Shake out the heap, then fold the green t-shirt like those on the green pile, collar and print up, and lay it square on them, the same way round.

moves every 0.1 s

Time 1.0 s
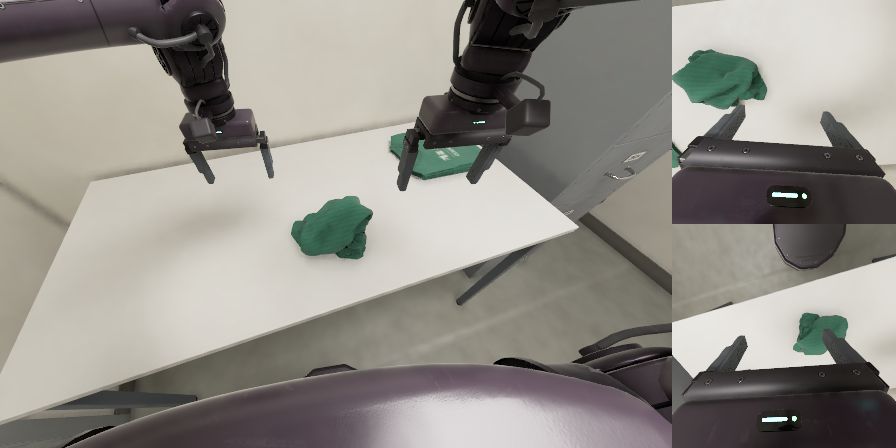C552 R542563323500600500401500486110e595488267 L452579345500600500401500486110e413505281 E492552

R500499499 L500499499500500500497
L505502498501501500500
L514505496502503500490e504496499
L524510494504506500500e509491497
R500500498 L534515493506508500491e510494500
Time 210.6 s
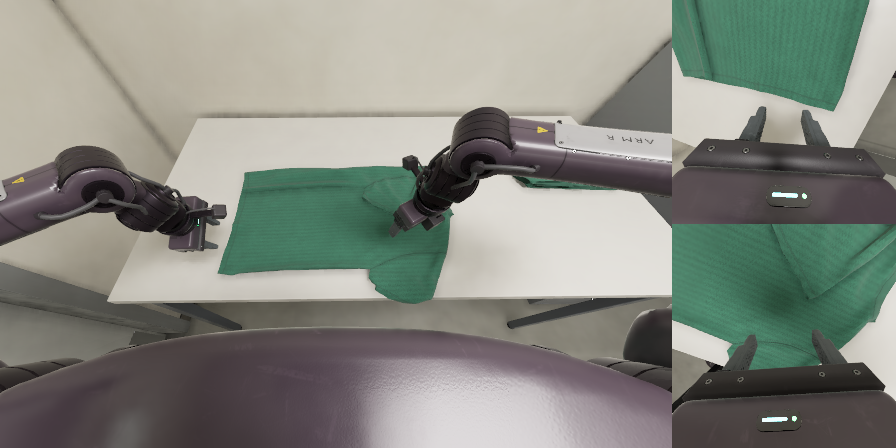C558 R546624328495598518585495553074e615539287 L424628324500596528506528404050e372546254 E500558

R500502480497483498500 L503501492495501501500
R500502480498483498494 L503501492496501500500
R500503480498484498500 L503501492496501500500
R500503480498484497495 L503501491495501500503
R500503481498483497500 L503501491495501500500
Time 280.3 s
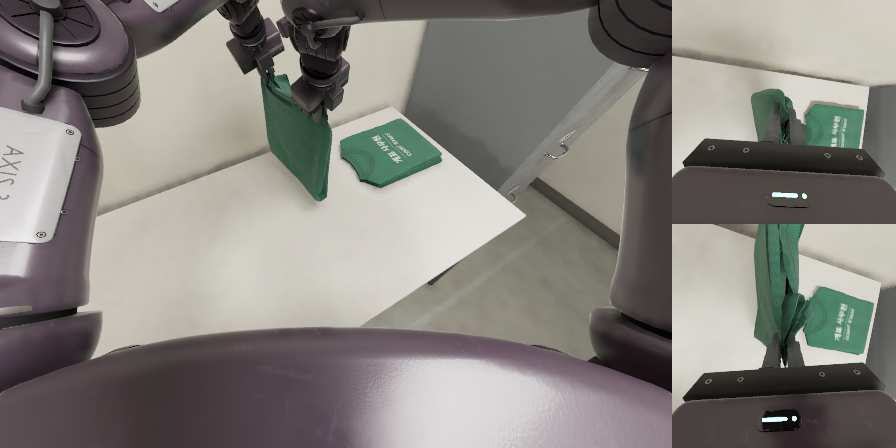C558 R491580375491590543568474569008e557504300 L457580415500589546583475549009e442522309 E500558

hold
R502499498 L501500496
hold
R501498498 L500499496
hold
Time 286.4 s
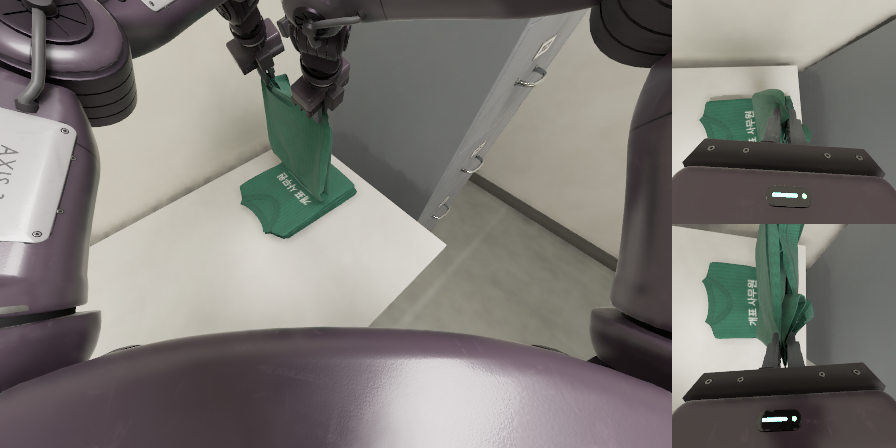C558 R492580375491590543568474569008e557504300 L457580415501589546583474549009e441522308 E500558

hold
hold
hold
hold
hold
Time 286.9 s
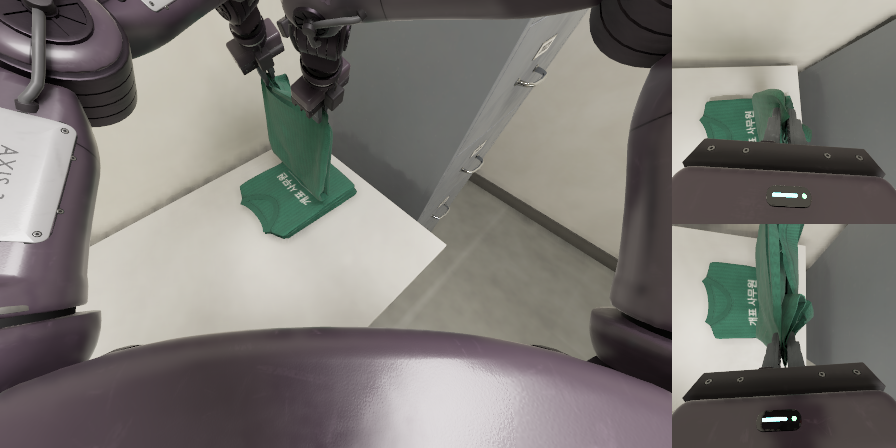C558 R492580375491590543568474569008e557504300 L457580415501589546583474549009e441522308 E500558

hold
hold
hold
hold
hold
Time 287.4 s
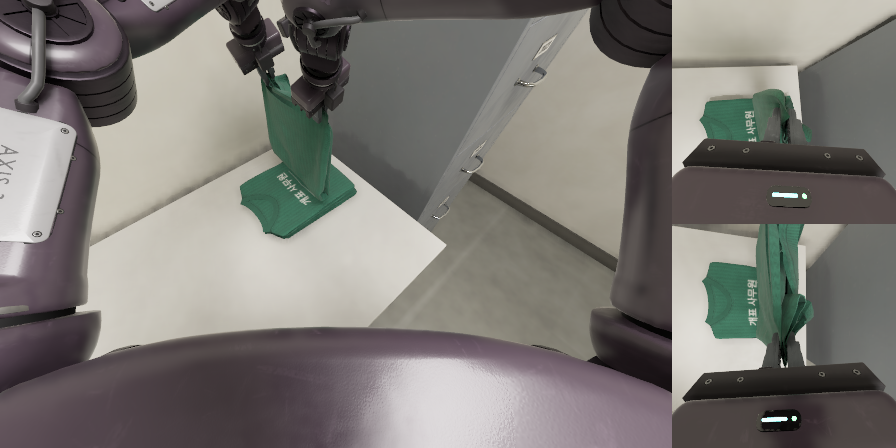C558 R492580375491590543568474569008e557504300 L457580415501589546583474549009e441522308 E500558

hold
hold
hold
hold
R504500501501500499500 L503500499502500499500
R508501504503500498500 L507501502504500499500
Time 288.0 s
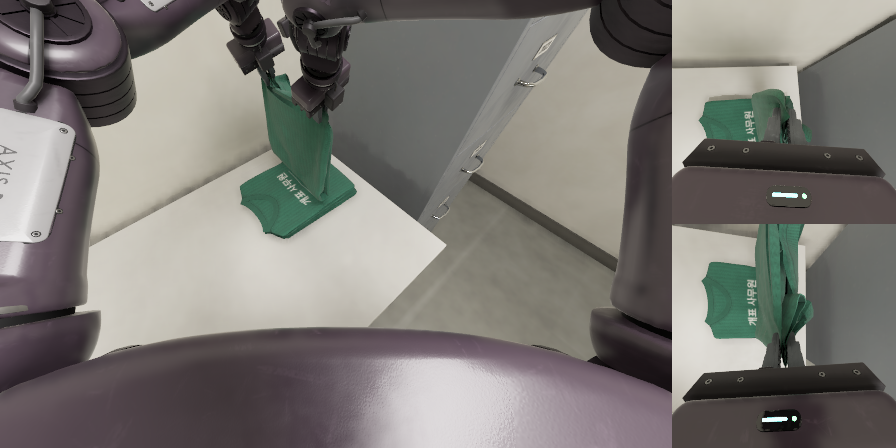C558 R492580375492590543568473569008e557504300 L457580416501588547583473549009e440522308 E500558

R511502507504500498500 L511503505505500498500
R514503509505501497500 L514503508506501497500
R516503510505501496500 L516503509507501497500
R515503509505501496500 L515503509508500497500
R515502509506501496500 L514502509508500496500
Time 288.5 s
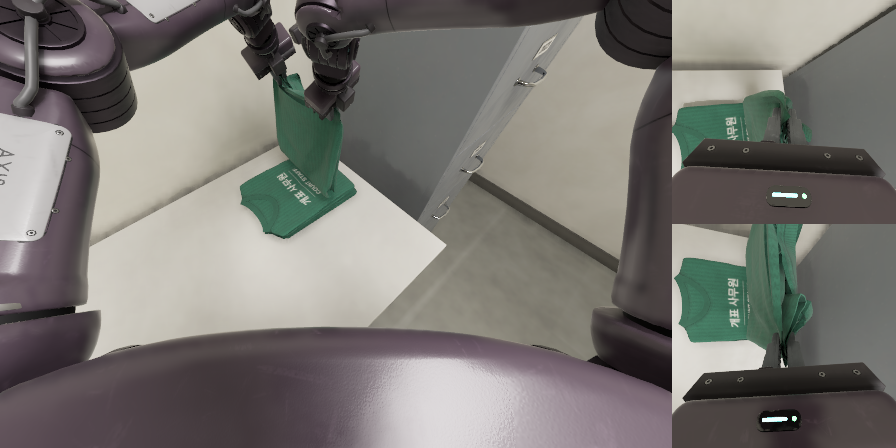C558 R499582381498586550567464565008e558505300 L464582421505583556582464545009e438524309 E500558

R515502510506500496500 L514502509507500497500
R515502510505500496500 L515502509507500497500
R515503510505501497500 L515503509507500497500
R515503510506501497500 L514503509507500497500
R515502509506501496500 L515502509508501497500
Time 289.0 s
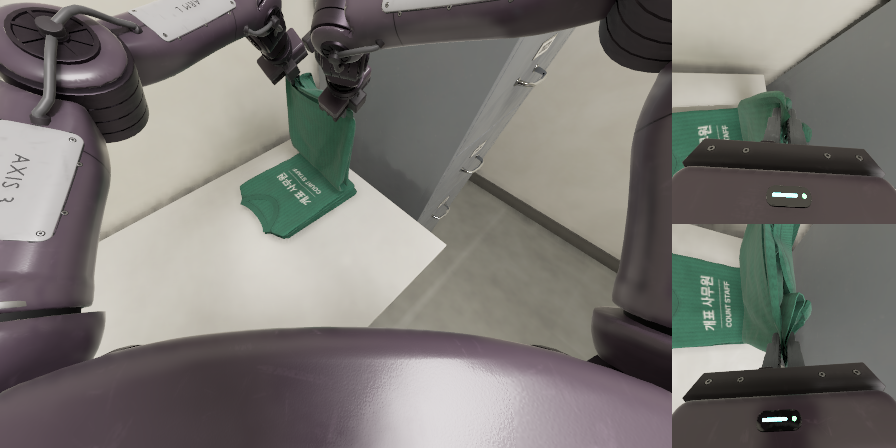C558 R507584388504581559564453560008e560506301 L472584427510574566579454540009e438528310 E500558

R515501509506501496500 L514502508508501497500
R515502510505500496500 L513502508507500496500
R515502510505500496500e505512507 L514502509507500496500
R514502509506501497500e508516509 L514502509507500497500
R512502507505501498500e506514508 L512501507506500498500
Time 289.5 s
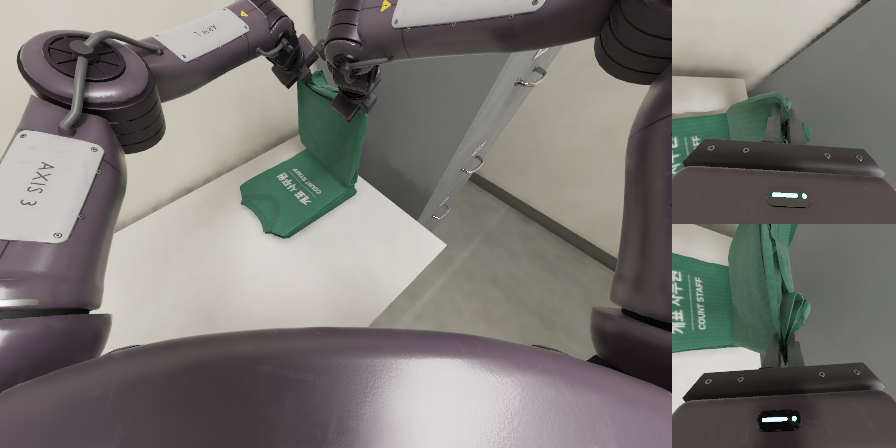C558 R515586394510574567561443554008e563509303 L480586434514564575576444533009e440533311 E500558

R509501505503500498500e503510506 L509501503505500498500
L503499500
R501498498501500499500
hold
R500499498
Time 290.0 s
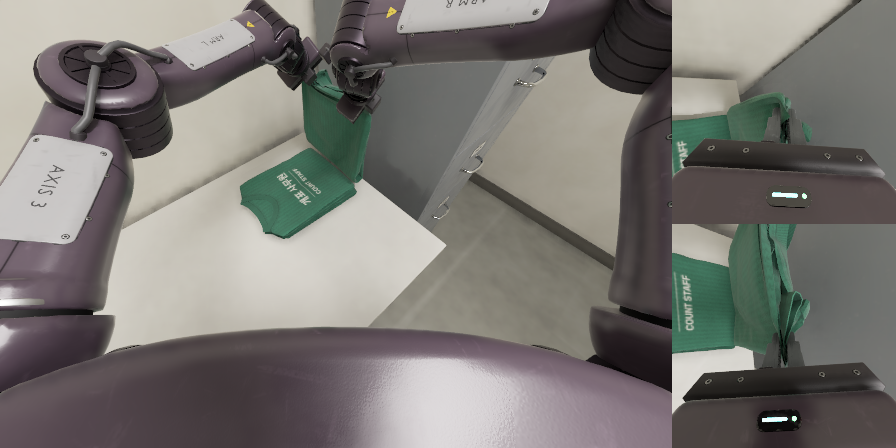C558 R517586395512572569560440553008e564511304 L482586435516561578575442531009e441535312 E500558

hold
hold
L500499498
R500499498 L499498498
hold
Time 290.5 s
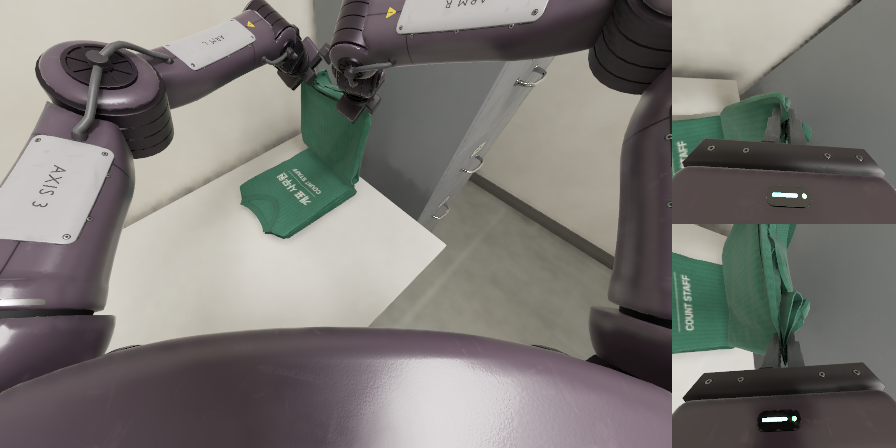C558 R517586395512572569560440553008e564511304 L482586435516561578575442531009e441535312 E500558

hold
hold
hold
hold
hold
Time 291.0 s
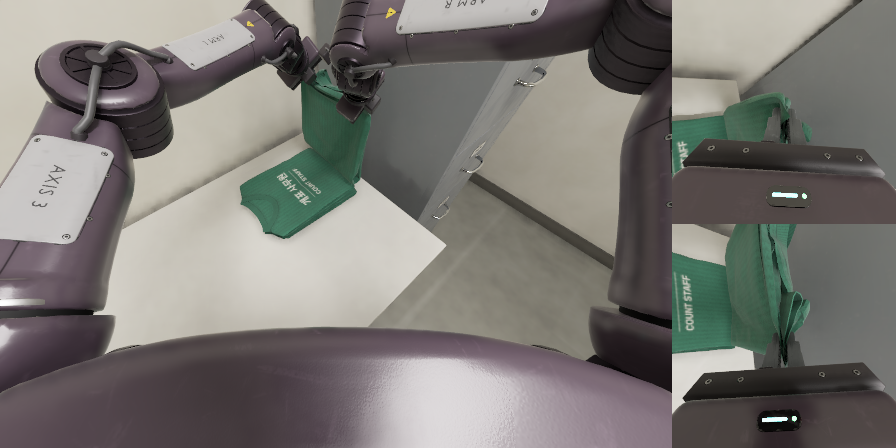C558 R517586395512572569560440553008e564511304 L482586435515561578575442531009e441535312 E500558

hold
hold
hold
hold
hold
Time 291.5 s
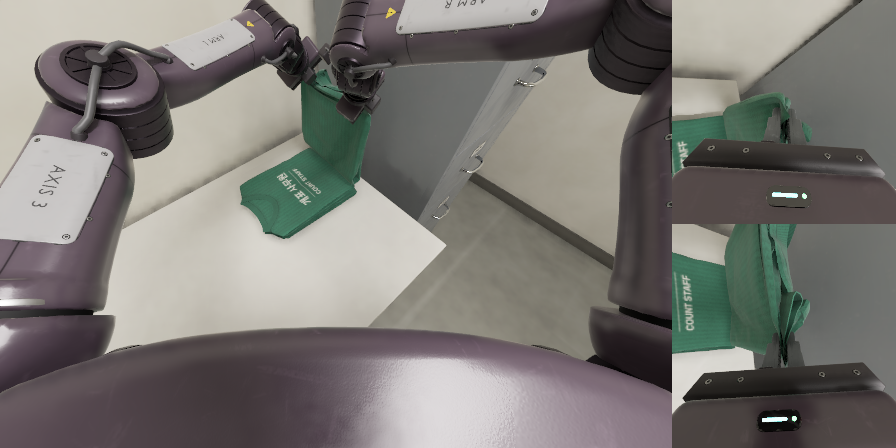C558 R517586395512572569560440553008e564511304 L482586435515561578575442531009e441535312 E500558

hold
hold
hold
R501502498 L501502497
R501505496 L501505495
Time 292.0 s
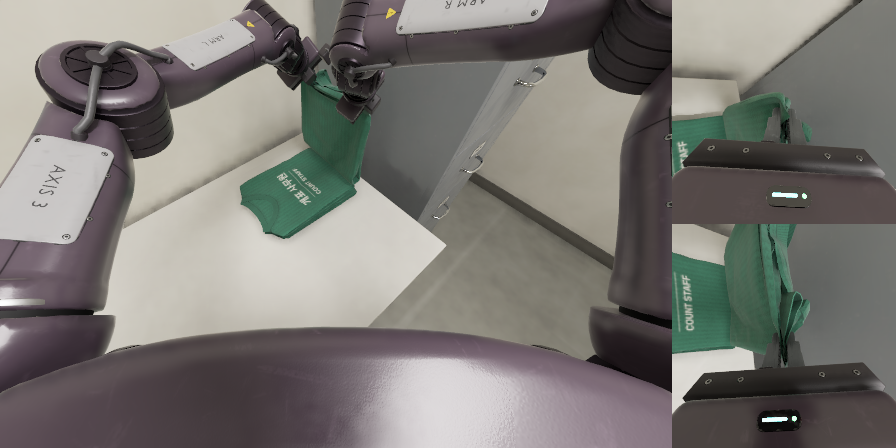C558 R517587395512572569560440553008e564511304 L482587435515561578575442531009e441535312 E500558

R501508494 L500508493500500500500
R499509493500500501500 L498509492499500500500
R495508492 L495508491499501501500
R491505490499500501500 L491505490498501501500
R489503489 L489502489498501500500
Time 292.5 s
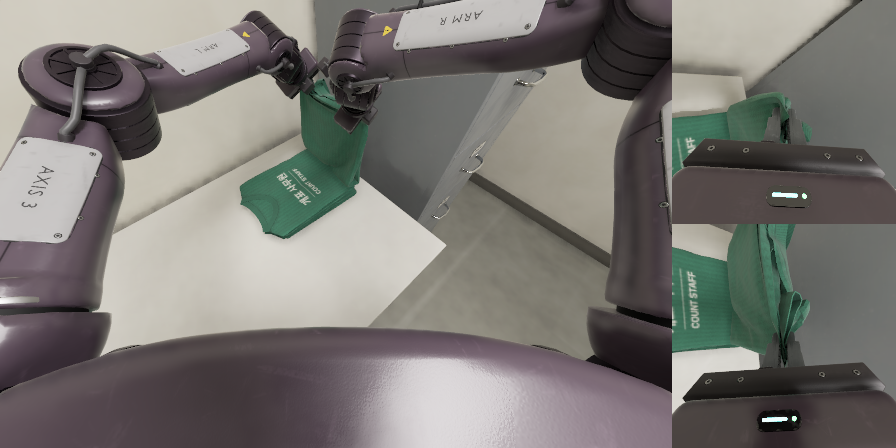C558 R515592392511573568561441553008e564513304 L480591432515563576576443532009e436535311 E500558

R489502490499500501500 L489502489498501500500
R490503490 L489504490498501500500
R490504490500500501500 L490504491498501500500
R490505491 L490504491498501500500
R490505491500500501500 L490505490498501500500
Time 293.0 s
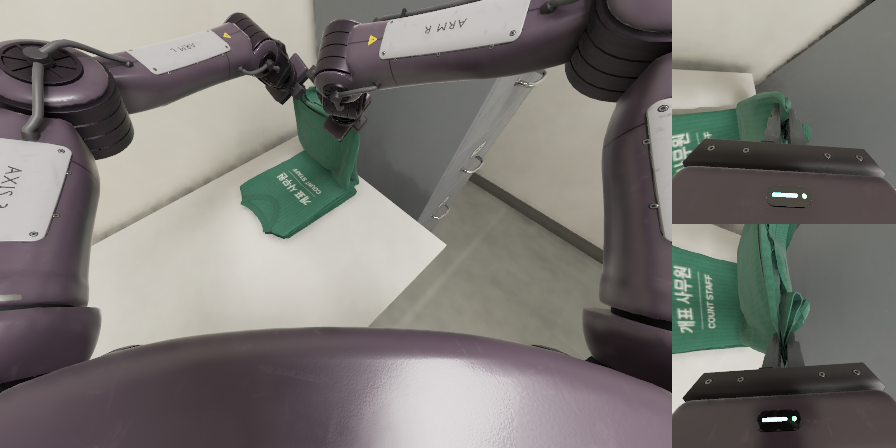C558 R509594387510574567562443554008e561513305 L474594427517566573577445533009e429534310 E500558

R490505491500501502500 L489505491498501500500
R491505491 L490505491498501500500
R491506491500500501500 L491506491498501500500
R491507491 L490506491498500500500
R492507492500500501500 L491506491497500500500
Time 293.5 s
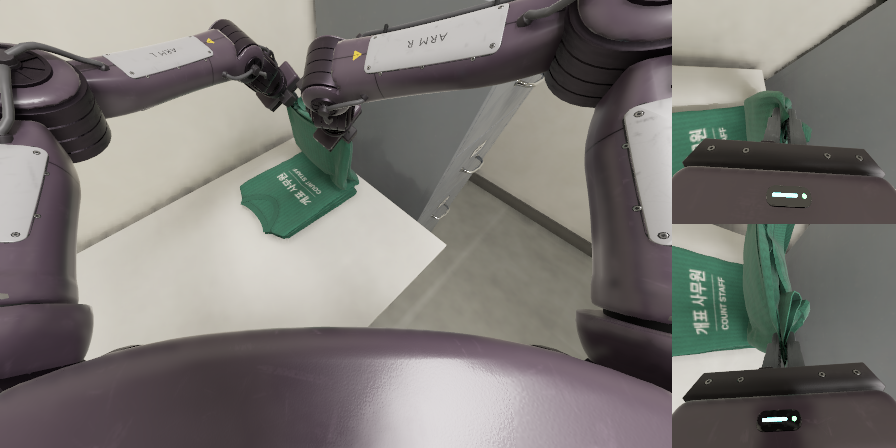C558 R504598383508574567564445554008e558515306 L468598423518570570577446534009e422534308 E500558

R492507492500500502500 L491507492
R491506492 L492507492498501500500
R491507492 L492507491
R492508492501500501500 L491507491499500500500
R492508492 L491508492499499499500e498501500
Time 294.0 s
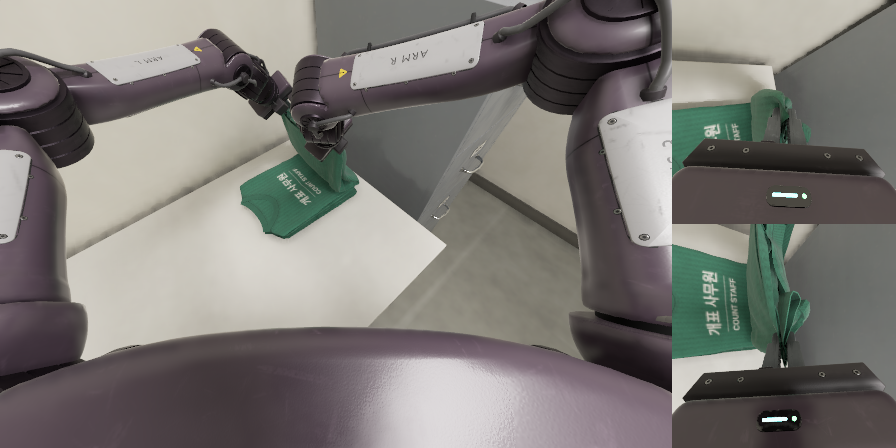C558 R498603380506574567565446554008e556518307 L463602419518572567577447536009e417534306 E500558

R493508492 L493508493499499499500e499501500
R493508493500501501500 L493508493499500500500e498504500
R493509493 L493509492498500500500e497508500
R493509493 L493509493e497508500
R495506494501500501500 L494507494499500500500e500504501
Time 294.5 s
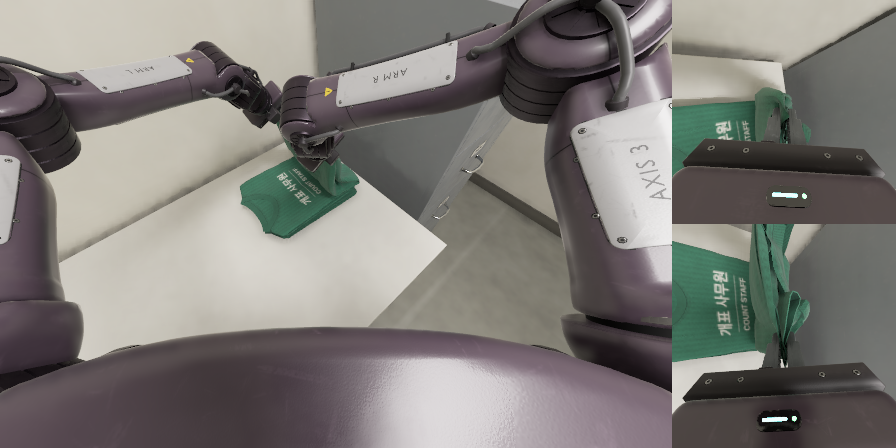C558 R494608376506574567566447553008e551521308 L459608416518574565576448538009e414535305 E500558

R497504495 L496504495
hold
hold
hold
hold
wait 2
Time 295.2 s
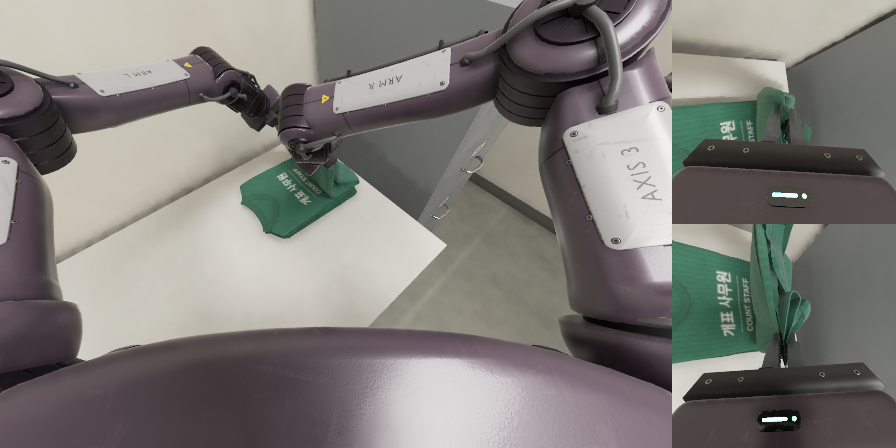C558 R493609376506574567566447553008e551521308 L458609415518574564576448538009e413535305 E500558

L501498499
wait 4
R499500497 L499500497
R497501495 L497501496500499499500
R495503493500500501500 L494502494
R493504493 L493503492500500499500
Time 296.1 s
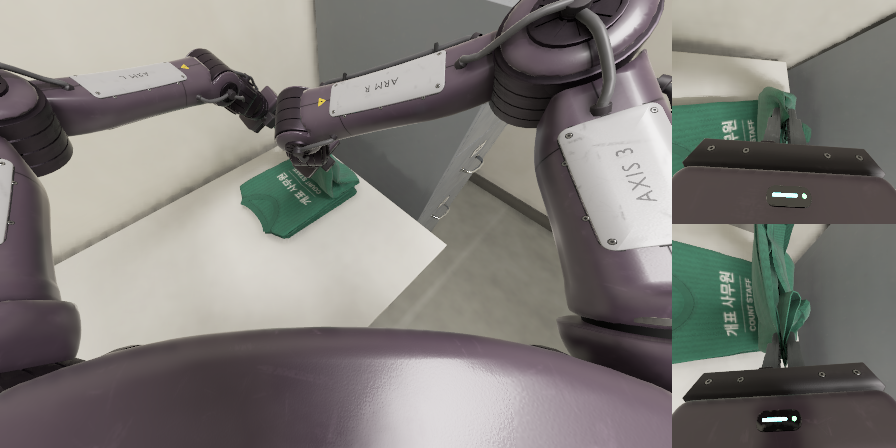C558 R491610374505574567567447553008e550522309 L456610414518574564576448539009e411536304 E500558

R492504493501500501500 L492504492500500499500
R493504492501501502500 L492505492500500499500
R493505492 L493505492499500499500
R494505492501500501500 L494505492500500498500
R494505492 L493505492
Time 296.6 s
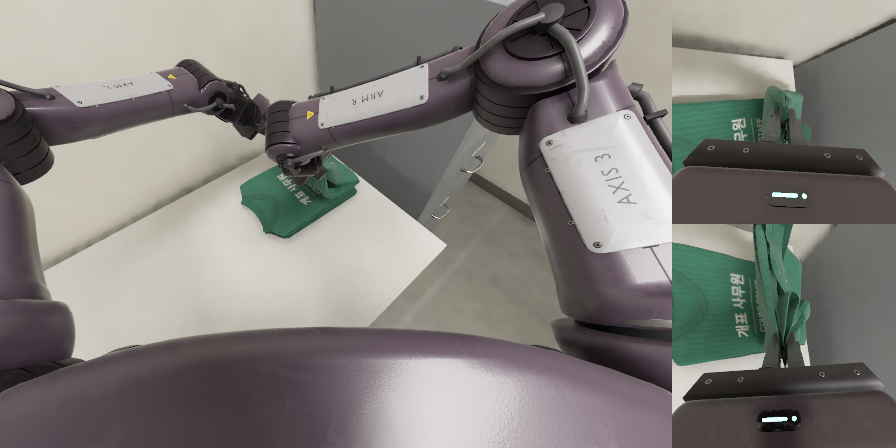C558 R486613371504573568568449552008e546524309 L451613411520574564574446540009e406537301 E500558

R493505492501500501500 L493505492500500498500
R493505493 L493505493
R494506493501500501500 L494505493500500498500
R496505494 L495504494
R497503495501501500500 L497502496
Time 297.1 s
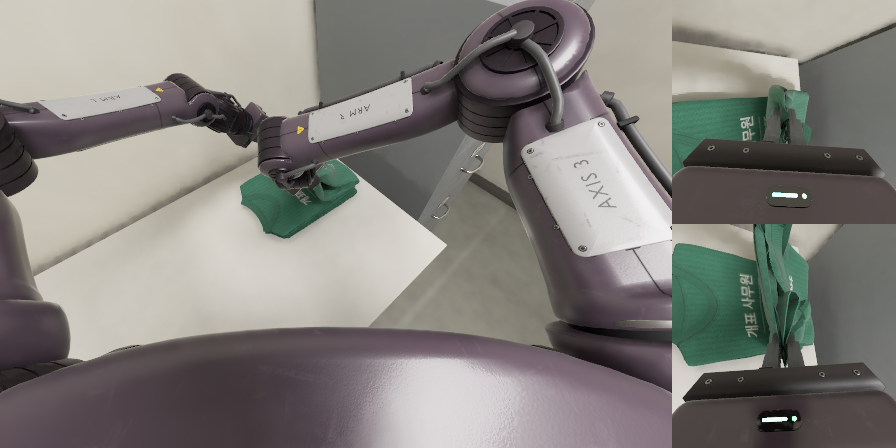C558 R482617367503573569569449552008e543527309 L448616407522574564573444540009e402539298 E500558

L499501497
hold
hold
hold
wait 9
R500500498 L500499498501499499500
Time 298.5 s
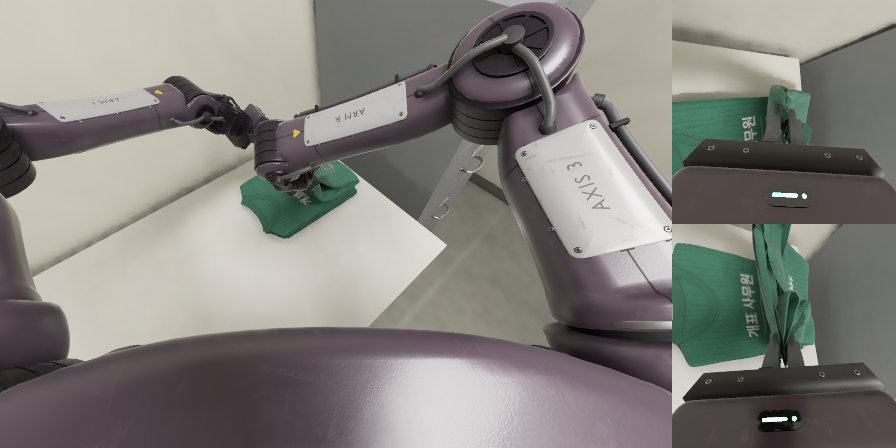C558 R482617367504572569569448551008e542527309 L447617407522574564573444540009e401539298 E500558

R498500496 L498500497
R497501495501500501500 L496501495
R496501494 L495501494500500499500
R495501494 L495501494
R495501494 L495501494500500499500
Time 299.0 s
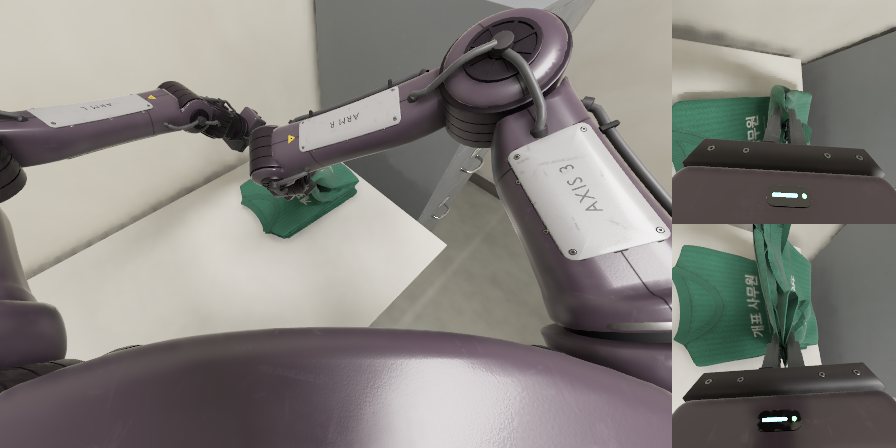C558 R479618365503572569569449550008e540528309 L445618405523573564571442540009e398540296 E500558

R495502494 L494501494500500499500
R495502494501500501500 L494501494500500499500
R495501494 L495501494501500499500
R496501494 L496501494501500499500
R496501495 L497501495500500499500
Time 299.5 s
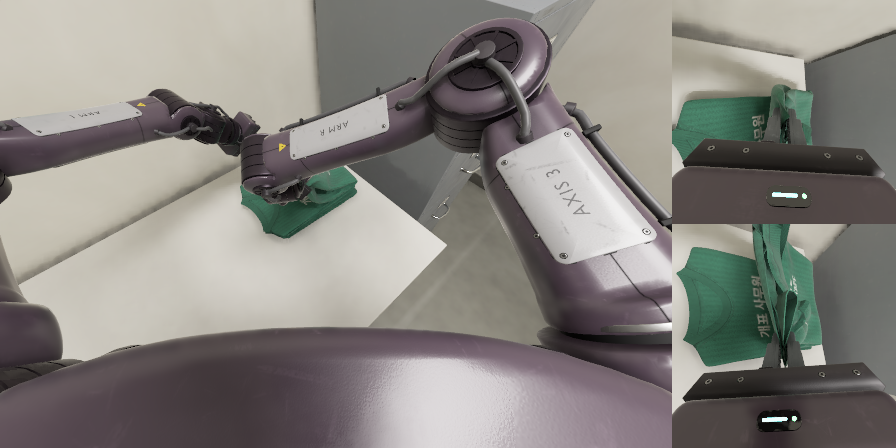C558 R476620363502571570570449550008e537530308 L441619403525572565570441540009e395541293 E500558

R497500496501500500500 L498500496
L499499498
hold
hold
hold
hold
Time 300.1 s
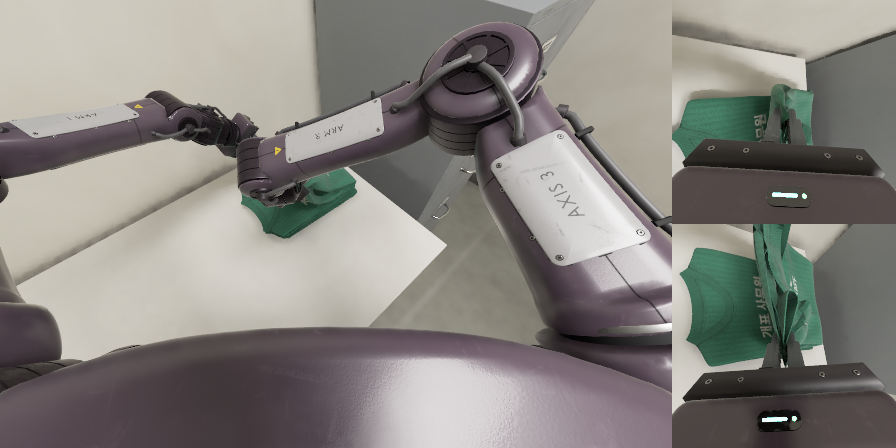C558 R475620362502571570570448550008e536530308 L441620402525573564570441540009e394541292 E500558

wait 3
R500502498 L500502498500499499500
R499505497 L499505497
R498508496501501501500e498516503 L497508496500500499500
R497511495 L496510496500500498500
R497512495501500500500 L497512496
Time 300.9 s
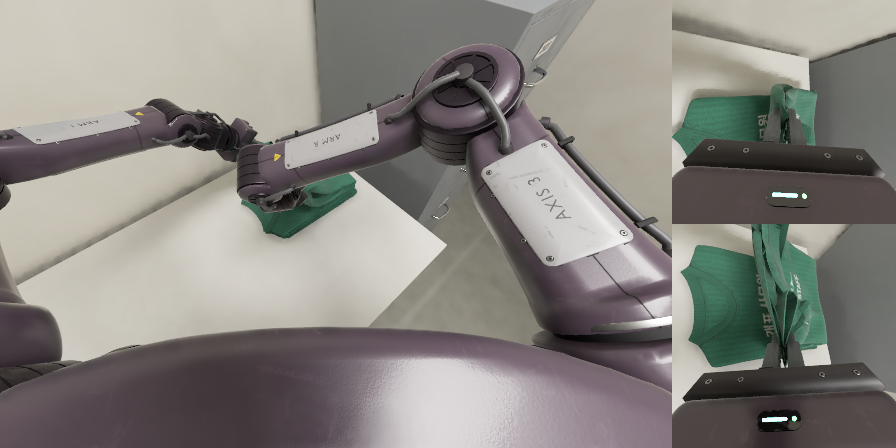C558 R474624361503571571571449549008e535535309 L439624401526572564569440541009e394543292 E500558

R497512495e495516501 L497512495500500499500
R497512495501500500500e498520502 L497511495500500498500
R497512496e496518501 L497511495
R497512495502500500500e496519500 L497511495500500499500
R497511495e499521500 L496512495500500498500e501505502
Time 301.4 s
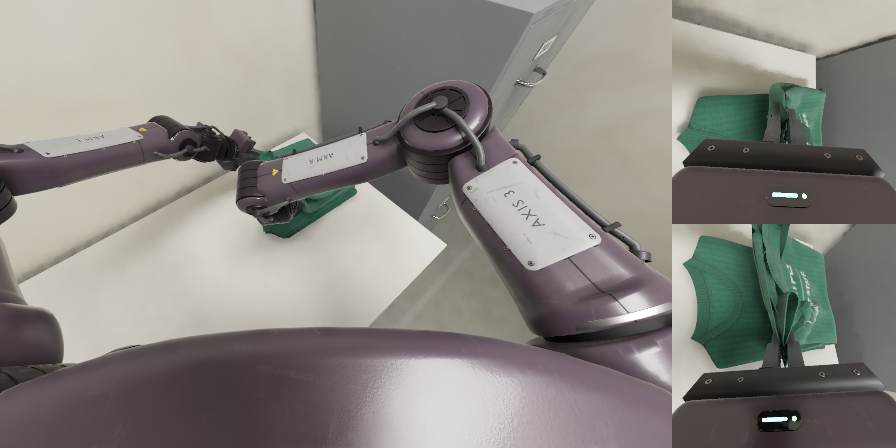C558 R472631359503569572570447548008e533544309 L437630399528572564567438541009e393546291 E500558

R497511495e498517499 L496512495e502504501
R497512495e497516499 L497511495500500499500e501508501
R496512494e499520499 L496512494500499499500e500510501
R496511495e500522498 L496511495500499498500
R497512495e500520498 L497511495
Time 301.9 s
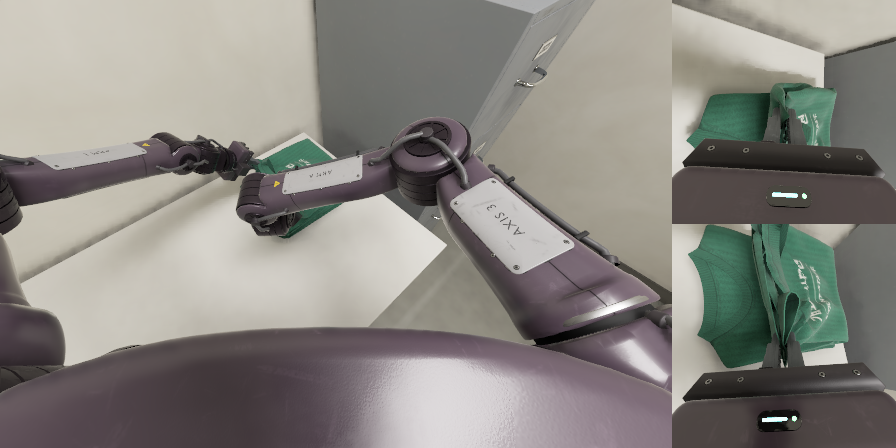C558 R469638357503569572570447548008e533554309 L434638397529571564565436541009e392549290 E500558

R497512495e500518498 L497512495500500499500
R497511494e500518497 L497511495500500498500
R497512495e498516496 L496511495
R497512495e498515496 L496512495501500499500
R497511495e499515496 L497512495500500498500
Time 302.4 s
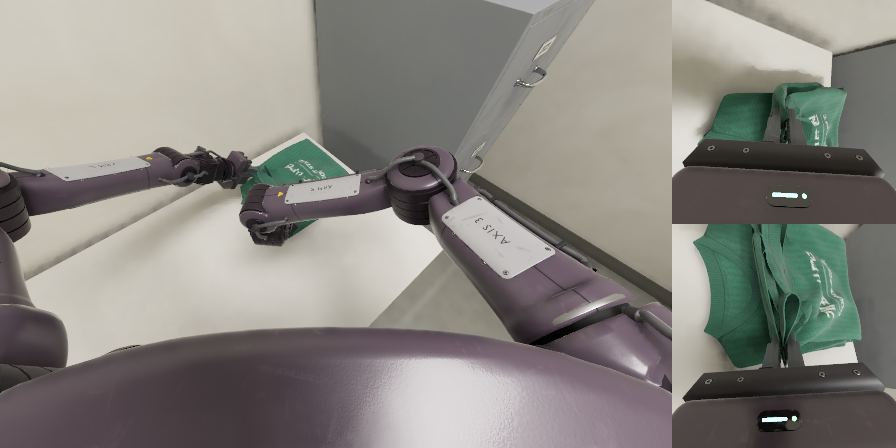C558 R467646355503569572570447548008e533564307 L432645395531571564564435541009e392553290 E500558

R497512495e500518495 L497512495
R498512496e500516495 L498511496500500499500
R499510496e499511496 L498509496500500499500
R499507497 L499506497
L500503498500499499500
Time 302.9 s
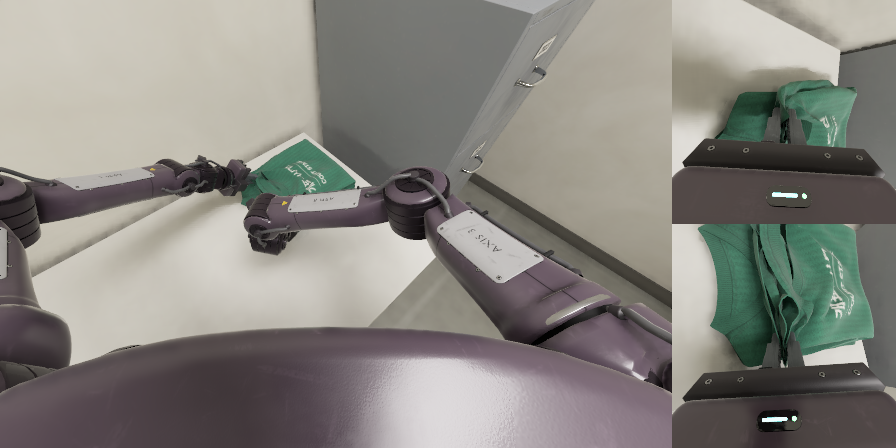C558 R465652353503569573570447548008e533570305 L430651393533570563562434542009e392556290 E500558

hold
R501500499500500501500 L500499499500500500500
hold
hold
hold
R500500499500500500507 L501499499500500500514
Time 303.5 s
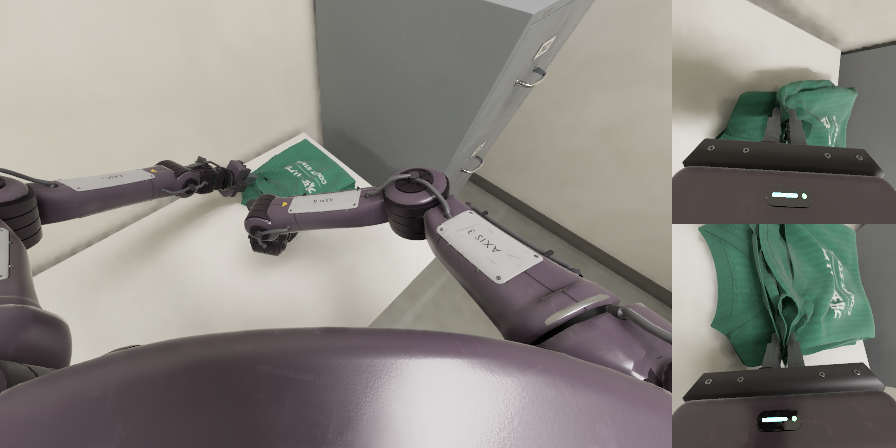C558 R465652354503569573570447547008e533570306 L430652393533570563561433542009e392557290 E500558

L501500499500500500506
hold
hold
R501500499499500500497
hold
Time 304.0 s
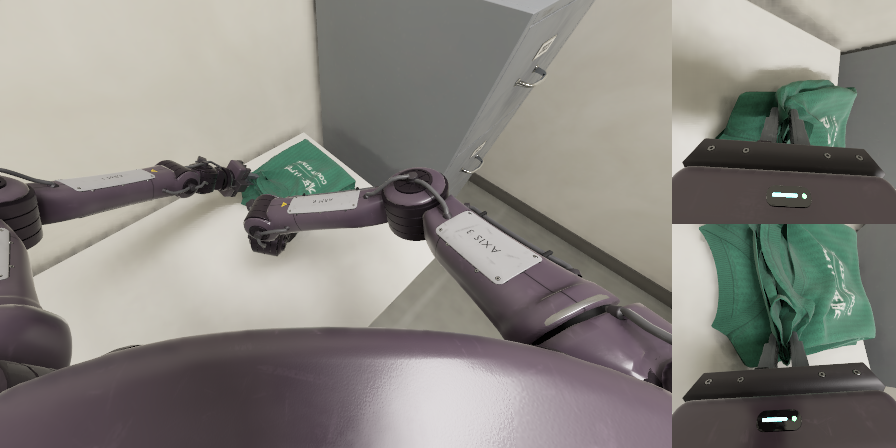C558 R465652354503569572570447548015e533571305 L430651393533570563561433542015e392557290 E500558

hold
hold
R501499499500500501505 L500500498499500501503
R500499498499500502500 L499499498498500502500
R499499498497500502510 L499499497497500504509
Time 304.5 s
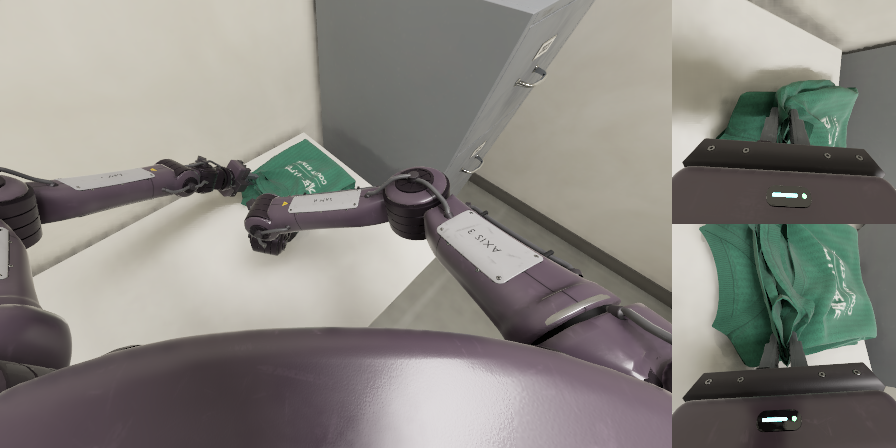C558 R465652353502569572571448548013e534570306 L430651393533571562562434542017e392556290 E500558

R498498497496500502500 L498500496496500506500
R497498497495500503515 L497501495494500506506
R497498497495500504500 L497500495494500506500
R497498497495500504507 L496501495494500507507
R497498497494500503500 L497500496494500507500
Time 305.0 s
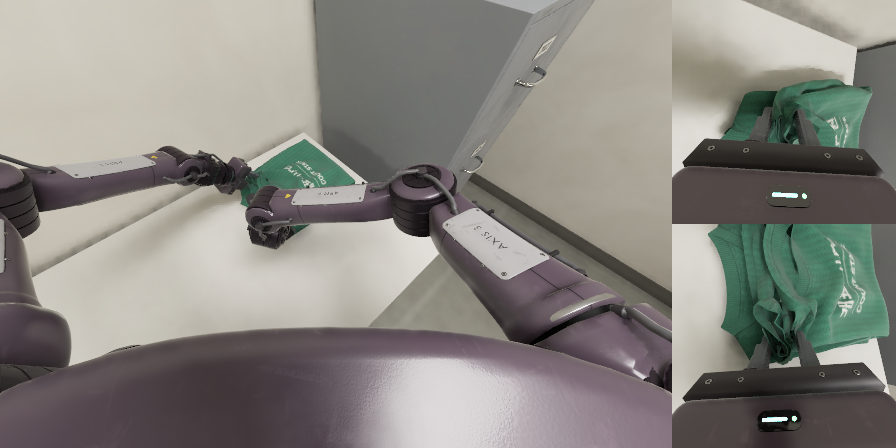C558 R463651352498576565573457552035e536570307 L428651392525580555569445548035e394552292 E500558

R498499497494500503507 L498499496494499506508
R499499497495500503500 L498498496495499506500
R498499496495500504508 L497499496495500506507
R497499496494500504500 L498498497494500506500
R498499497494500503507 L498499496494499506508
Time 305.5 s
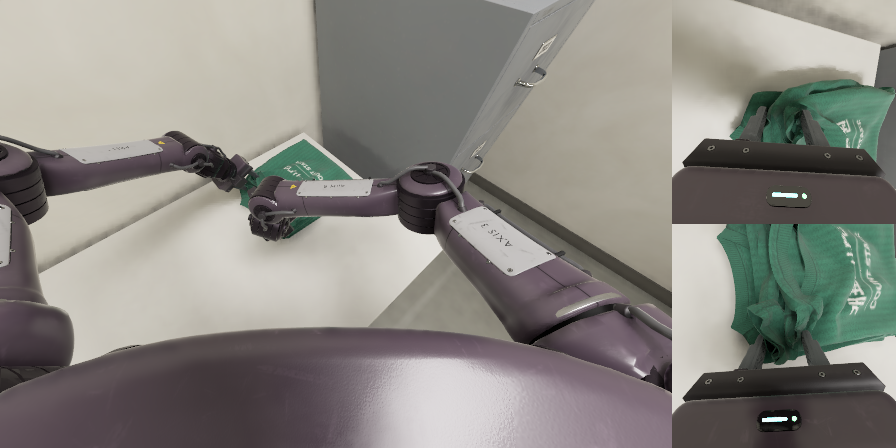C558 R461651351493582556576468557050e538569307 L426651390515587546574459554050e398549296 E500558

R498499497494500503500 L498498497494499506500
R498499496494500503508 L498498497494499506507
R498499496494500504500 L499498497495500506500
R498499496494500504507 L498499496495500506508
R498500496495500503500 L498498496494499506500
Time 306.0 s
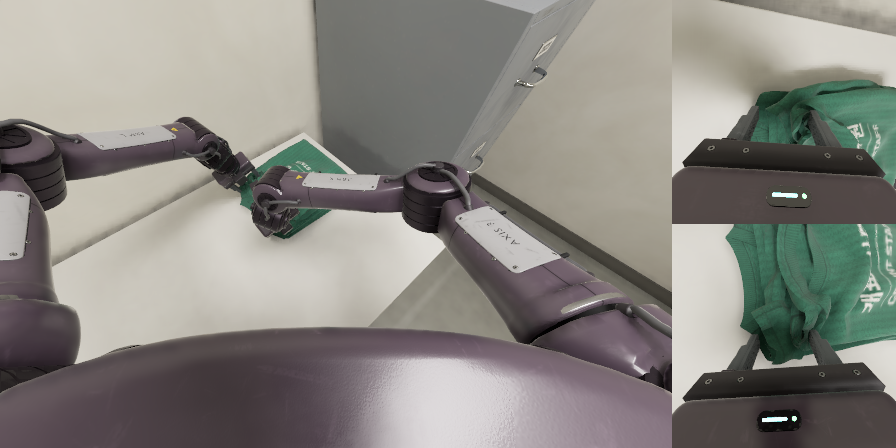C558 R459651349488588546578479560072e540570308 L425651389504593537577474558073e404547300 E500558

R499500497495500503504 L498498497495499505503
R499500497496500503500 L499498497496500504500e512504507
R500500498497500502500 L500499497497500503500
hold
hold
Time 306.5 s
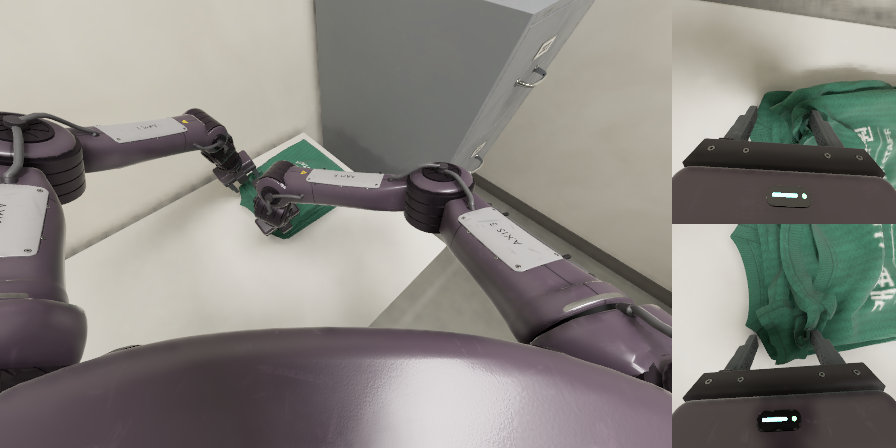C558 R458652348484590540578486561076e541570308 L424651388498595530578483561076e408547303 E500558

hold
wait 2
R499500497 L498499498
R497500495 L496500496
R494501492 L493501494499500501500
R493502491499500501500 L490501492499500502500
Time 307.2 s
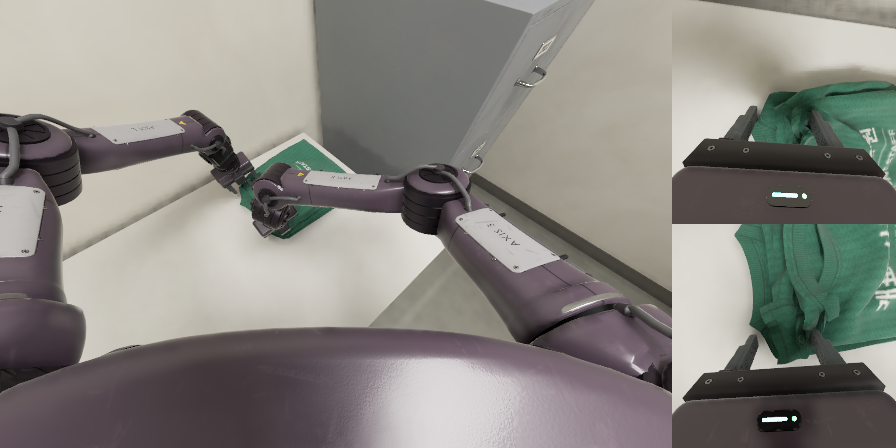C558 R456652347484590540578486561076e540570307 L422652387497596529578484561076e407547302 E500558

R493502491 L490501492499500502500
R492501491 L490501493
R492501490 L490501493499500501500
R493501490499500500500 L489501492498500502500e498508499
R492501490498500501500 L490501492
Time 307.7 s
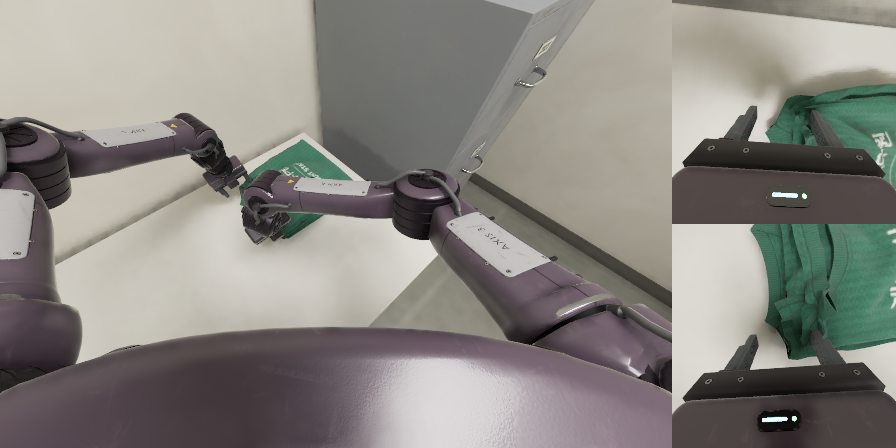C558 R452653342484591539578488561076e536572306 L416652383495596527578487561076e404548301 E500558

R493501490 L490502492499500501500
R495501491499500500500 L492501494499500502500
R496501493 L495500496
R498500496 L498500497
hold
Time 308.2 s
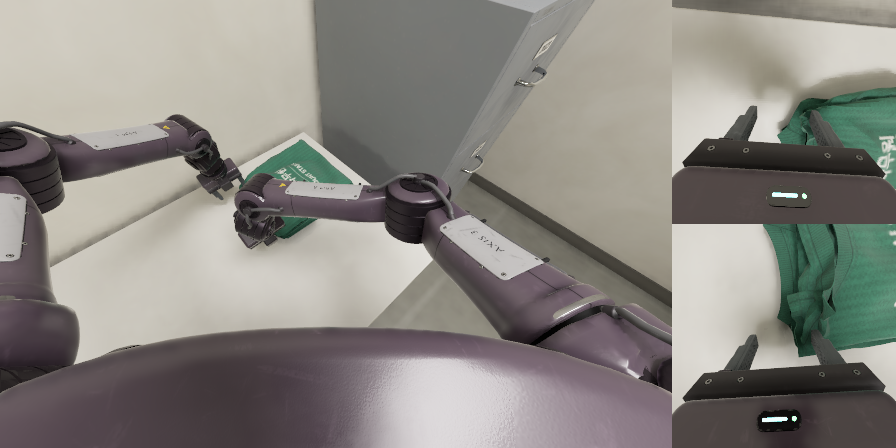C558 R449654339484591538578489561077e533572305 L412653381493596526579489561076e402548299 E500558

hold
hold
hold
R500499498 L496499497
R499498497 L492500496
R498495496499500501500 L487500494
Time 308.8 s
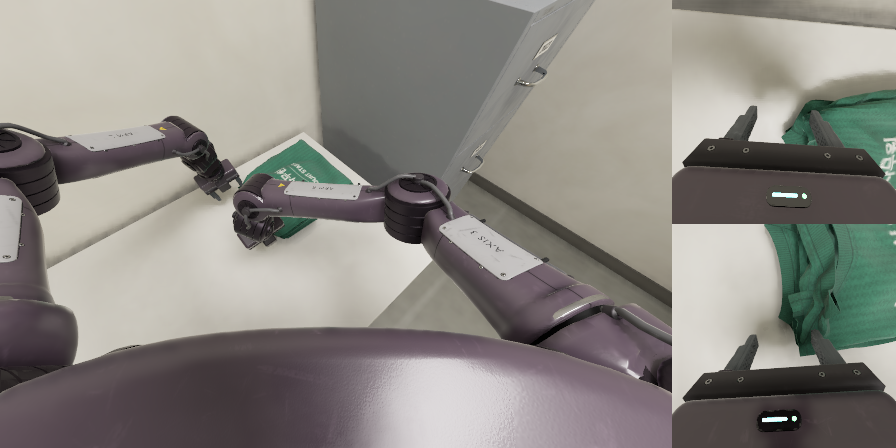C558 R448653338484591537578489561076e533572304 L409653380493596526579489561076e401548298 E500558

R499491496 L484498492
R500486497499500502500 L486492491
R500483498498500502500 L490486492
R502481499498501502500 L494483494501500500500
R503480500498502502500 L497482496501501500500
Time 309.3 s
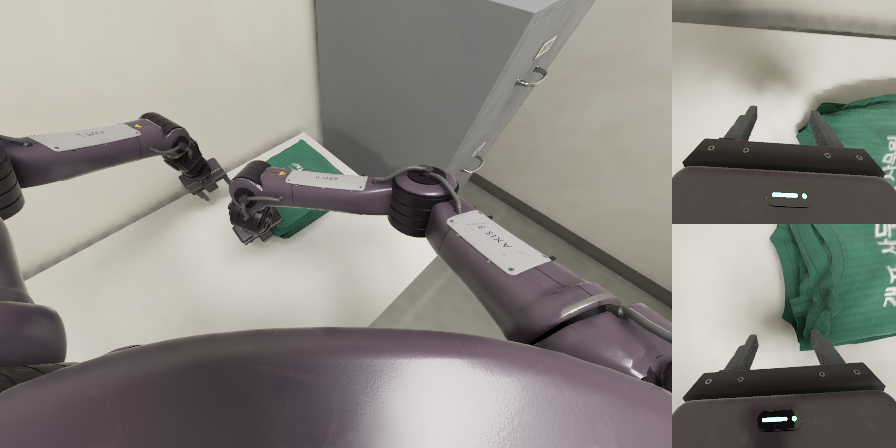C558 R448645337481592535579493561076e535570306 L403648377493596527579489561076e395545294 E500558

R503480503498503501500 L500481496502502499500
R504481504497503500500 L501481495502502499500
R505482505497504501500 L502482494502502500500
R506483507498504501500 L503482493502502500500
R508484508498503500500 L504482493502502499500
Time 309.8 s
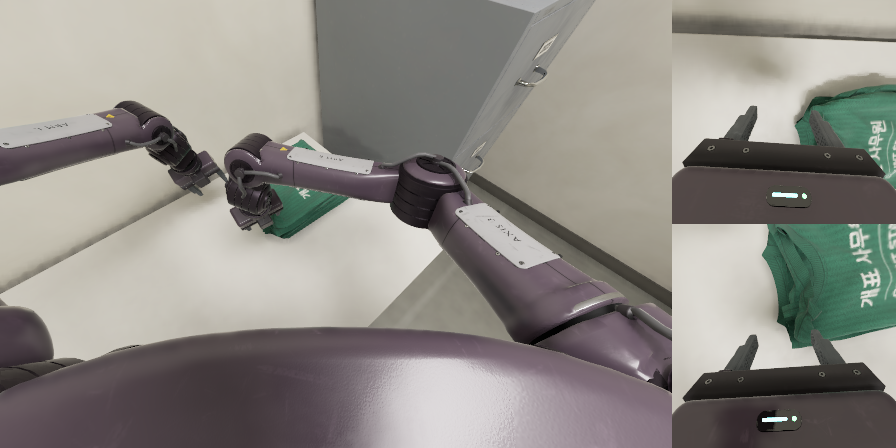C558 R450635341482593532583497556076e536566308 L403638374495595531581486557076e390540287 E500558

R509484509498502500500 L505481493502502499500
R508485510499503501500 L505482492502502500500
R508487510499503501500 L505484492502502500500
R507489508499502500500 L505487493e494502492
R506492506499501500500e500490502 L503490494501501499500e496504497
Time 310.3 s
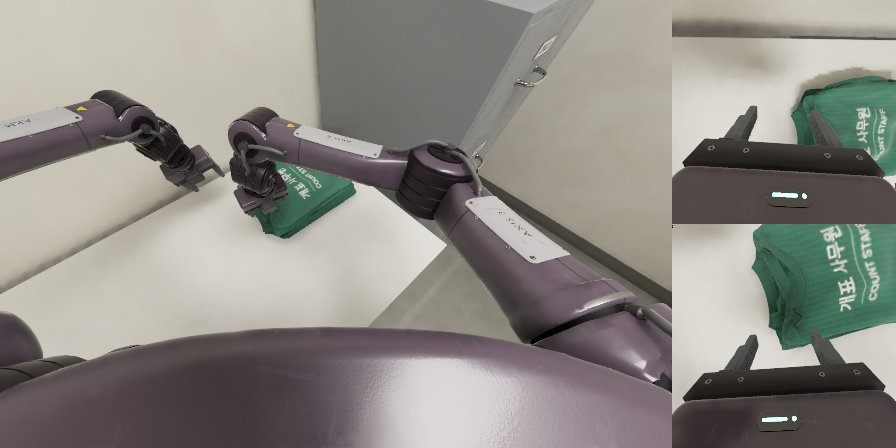C558 R454628347482594530585499552076e538562309 L405630371497594534583483554076e385539281 E500558

L502495496e499501499
R502499500 L501497498500500500500e501502502
R502499499 L501499499
hold
R502500499500500500495 L502499499500500500496
